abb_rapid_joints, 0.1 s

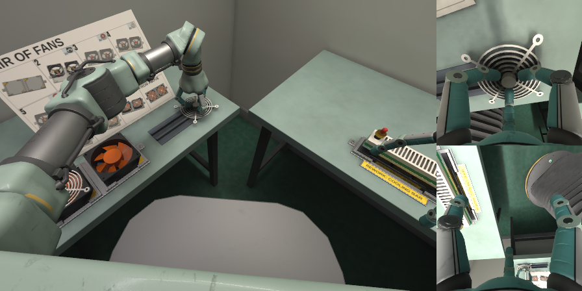R joints 110 80 -91 137 -117 125 91, 297 -356 195, 0 0 -100, -24 97 0, 142, tips 0 -82 147, 71 41 147, -71 41 147. L joints 77 14 -77 54 -141 109 -21, 633 128 17, 0 0 -100, 91 -41 0, 33, tips 0 24 133, 21 -13 133, -21 -12 133. Torso joints 318. Base. Camera 98 4 542, 57 5 -82, 8 -100 0
T_ROB_R: MoveAbsJ [110.5,80.3,-90.7,137.4,-117.4,125.0,91.0], vmax, fine, tool0;
T_ROB_R: g_MoveTo 142.1;
T_ROB_R: Set_thumb [0.0,-81.8,146.7];
T_ROB_R: Set_index [70.7,40.8,146.7];
T_ROB_R: Set_middle [-70.7,40.8,146.7];
T_ROB_L: MoveAbsJ [76.5,14.3,-77.1,53.9,-141.4,109.2,-20.9], vmax, fine, tool0;
T_ROB_L: g_MoveTo 33.0;
T_ROB_L: Set_thumb [0.0,24.5,132.6];
T_ROB_L: Set_index [21.0,-12.5,133.0];
T_ROB_L: Set_middle [-21.3,-12.4,132.9];
Set_torso [318.3];
Set_base [0.0,0.0,0.0];

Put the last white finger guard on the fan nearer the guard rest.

T_ROB_R: MoveAbsJ [110.4,80.3,-90.7,137.3,-117.4,125.0,91.0], vmax, fine, tool0;
T_ROB_L: MoveAbsJ [76.5,14.2,-77.2,53.8,-141.4,109.1,-20.9], vmax, fine, tool0;
T_ROB_L: g_MoveTo 26.2;
T_ROB_L: Set_thumb [0.0,19.5,132.6];
T_ROB_L: Set_index [16.0,-9.5,132.9];
T_ROB_L: Set_middle [-16.3,-9.4,132.8];
Set_base [0.0,-0.1,0.0];
